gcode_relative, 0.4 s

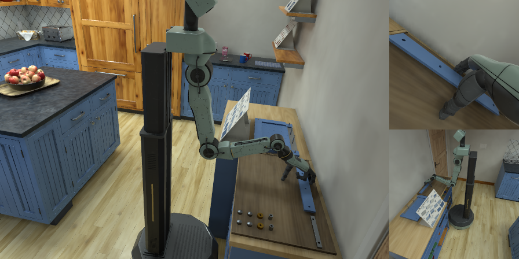R 639 -14 31, 11 -2 -99, 99 -9 11, 115, tips 19 -13 147, 31 126 149, 8 126 150, -13 48 80. Base. Camera 179 -1194 912, -8 87 -48, 99 12 6

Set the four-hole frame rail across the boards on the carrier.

G91 G1 X11.0 Y-0.5 Z-0.2 A0.0 B0.0 C0.0 S115.0
M100 (index) -1.0 -0.4 -0.2
